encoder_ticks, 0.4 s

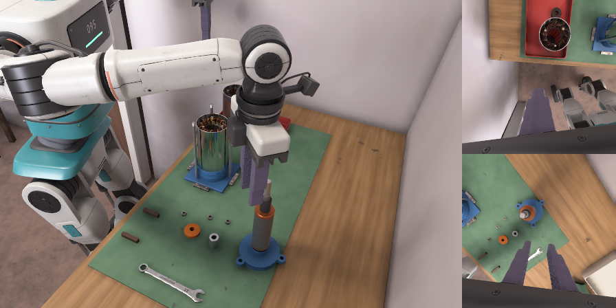R joints 113 38 -109 51 -73 98 -13, 582 -379 293, 0 0 -100, 41 -91 0, 32. L joints 128 59 -107 112 -67 98 45, 391 276 302, 0 0 -100, -12 -99 0, 0. Torso joints 385. Base. Camera 580 -799 737, -7 76 -65, 99 11 2
3336,2481,805,2626,1218,3164,1898,32,3502,2720,831,3323,1290,3159,2561,0,385,0,0,2048

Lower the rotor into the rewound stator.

3336,2484,806,2629,1218,3162,1898,32,3502,2716,831,3322,1291,3160,2564,0,385,0,0,2128
